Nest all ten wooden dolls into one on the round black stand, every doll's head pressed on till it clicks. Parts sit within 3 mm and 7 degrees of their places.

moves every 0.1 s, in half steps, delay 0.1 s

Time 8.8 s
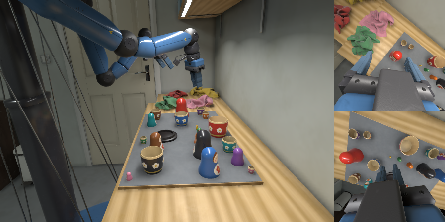C518 R535553490515599508549500413022e461498438 L499534556551581528548500412094e415537510

R498542500e498542500 L498542500e498542498
R500536500e500542500 L500538500e502540500
R500538500e500542500 L500538500e502542500
R500540500e500542500 L500540500e500542500
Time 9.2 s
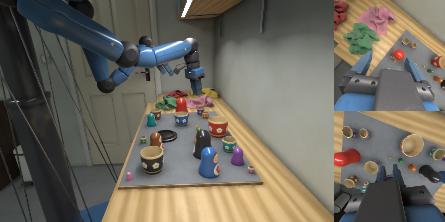C518 R535561490515598509549500413022e461505438 L499542556551581528548500412094e415544510

R500544500e500542500 L500542500e498542498
R500540500e500542500 L498540500e500540500
R500540500e500542500 L498540498e500542500
R500542500e500544500 L500542498e500542500
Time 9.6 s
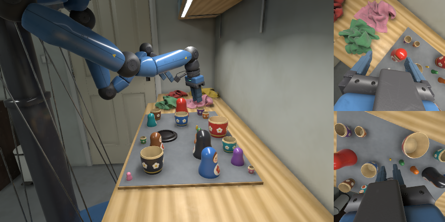C518 R535571490515599508549500413022e461516438 L499553556551581528548500412094e415556510

R500542500e498544500 L500544500e500542500
R500540500e498544500 L500542500e500542500
R500540500e498544500 L500540500e502542500
R498542498e498544500 L500542500e500542500
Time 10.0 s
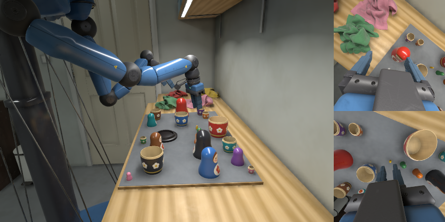C518 R535581490515598509549500413022e461526438 L499562556551581528548500412094e415565510

R498540498e498542500 L498540500e500540500
R500540500e500540500 L498538500e500540500
R500538500e500540500 L500538500e502540500
R500538500e500542500 L500540500e502540500
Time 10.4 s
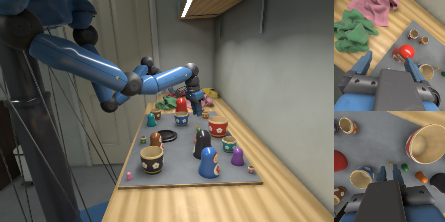C518 R535590490515599508549500413022e461535438 L499571556551581528548500412094e415574510

R500540500e500542500 L500540500e502542500
R500536500e500542500 L500536500e504542502
R500526500e500540500 L500526500e508538504
R500516500e500526500 L500516500e506524502
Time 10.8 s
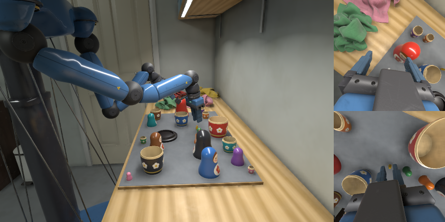C518 R535597490515599508549500413022e461544438 L499579556551581528548500412094e416583510

R500508500 Le502510500
hold
hold
hold
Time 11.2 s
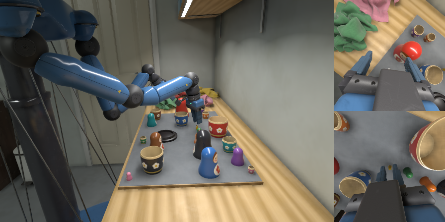C518 R535598490515599508549500413022e461545438 L499580556551581528548500412094e416584510

hold
R500510500 L500502500
R498520500
R498524500
R500520500
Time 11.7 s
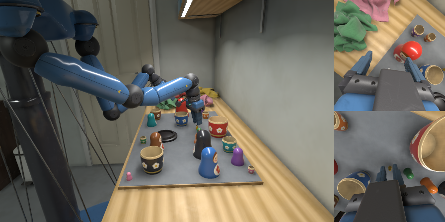C518 R535601490515599508549500413022e461545438 L499580556551581528548500412094e416584510

R500512500
hold
hold
R500498500500500500497
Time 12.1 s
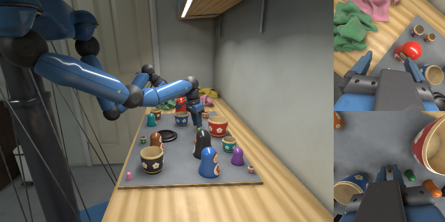C518 R535603490515599508549500413022e461545438 L499580556551581528548500412094e416584510

hold
hold
R500500500500500500497
R500500500500500500497
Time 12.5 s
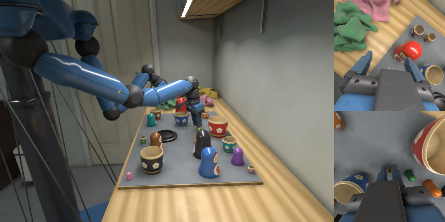C518 R535603490515599508549500413018e461545438 L499580556551581528548500412094e416584510

hold
R500500500500500498497
hold
R498500500500500500497
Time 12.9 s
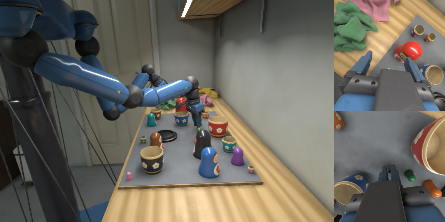C518 R535603490516598508549500413013e461546438 L499580556551581528548500412094e416584510

hold
R500500500500500500497
hold
hold
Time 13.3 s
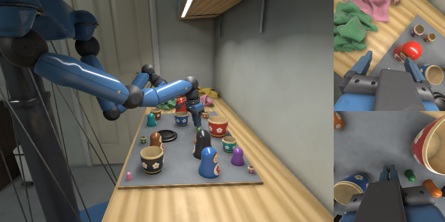C518 R535603490515598508549500413008e461545438 L499580556551581528548500412094e416584510

hold
R502484492
R505464484
R510442469
R517426451500502500500
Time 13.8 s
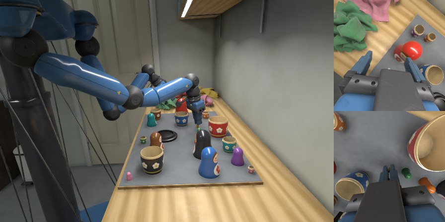C518 R536598487515598508549500413008e461546437 L499580556551581528548500412094e416584510

R527420426500506500500
R534428404500512502500
R539454388500518502500
R544480379500524500500
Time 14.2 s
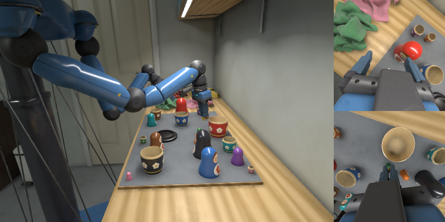C518 R543581467516598508541500409008e466547428 L499580556551581528548500412094e416584510

R544498375498528500500
R544504375498530500500
R544506375500532500500
R544506375500530500500
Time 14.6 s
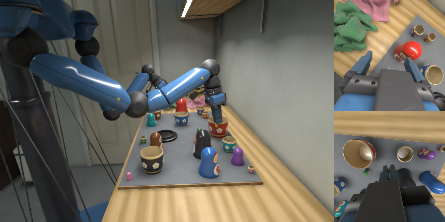C518 R552581442517598504523500403008e469548418 L499580556551581528548500412094e416584510

R544504375500528500500
R544508377498524500500
R542516380498518500500
R539524388500512500500
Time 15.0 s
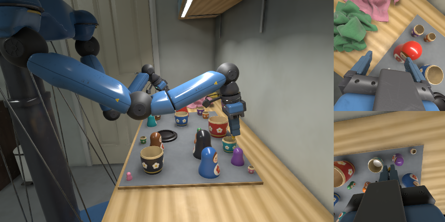C518 R561583415517599500503500400008e474546406 L499580556551581528548500412094e416584510

R532534410
R522540433
R515534457
R510524473
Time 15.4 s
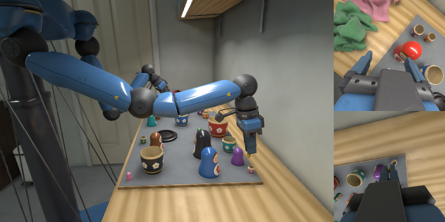C518 R568591397517599500499500400008e478541396 L499580556551581528548500412094e416584510

R505512486
R502504494
hold
hold
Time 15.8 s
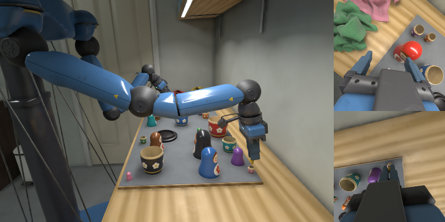C518 R569594394517599500499500400008e479539394 L499580556551581528548500412094e416584510

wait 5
R500500502
hold
hold
hold
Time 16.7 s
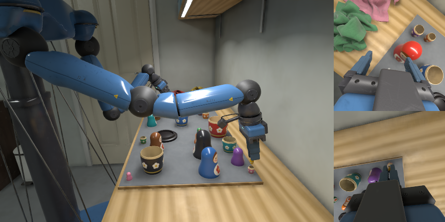C518 R569594394517599500499500400008e479539394 L499580556551581528548500412094e416584510

R498508502
R496520502
R498526502
R500526500
R500524500
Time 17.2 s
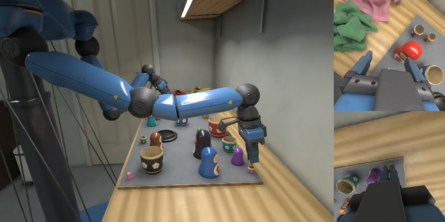C518 R568598394517599500499500400008e478540394 L499580556551581528548500412094e416584510

R498518500
R500508500
R500502500500502500513
hold
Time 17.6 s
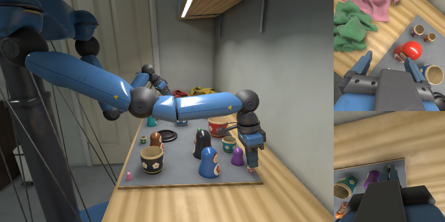C518 R568602394517599500499500400008e478540394 L499580556551581528548500412094e416584510

hold
hold
hold
hold
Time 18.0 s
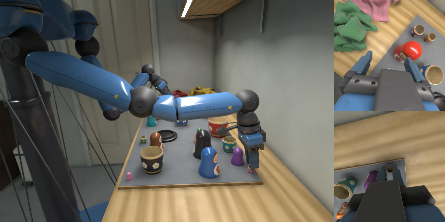C518 R568602394517599500498500400021e479540394 L499580556551581528548500412094e416584510

hold
hold
R500494500 L498494500
R500482500e498486500 L498480500e500482500
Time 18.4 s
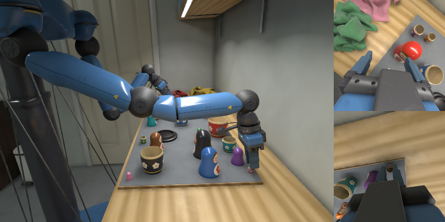C518 R568601394517599500498500400021e479540394 L499580556551581528548500412094e416584510

R500466500e498470500 L500466500e500466500
R498456500e498462500 L500458500e500458500
R498460500e498462500 L498462500e498460498
R500472500e500468500 L500472500e496466498
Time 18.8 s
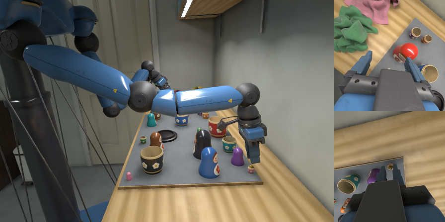C518 R568595394517599500498500400021e478534394 L499574556551581528548500412094e417578510

hold
hold
hold
hold
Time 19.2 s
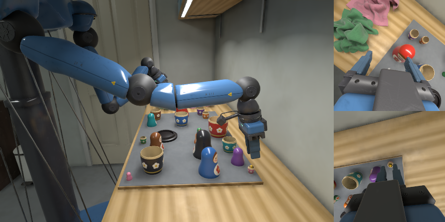C518 R568592394517599500498500400021e478530394 L499570556551581528548500412094e416574510

L498498500
R496498498
R485500487
R468502474
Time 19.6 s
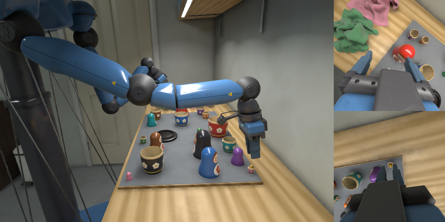C518 R568592394517599500498500400021e477532394 L499570556551581528548500412094e416574510

R447502457500502498500
R427502443500508498500
R410504432500512498500
R398504427498518496500
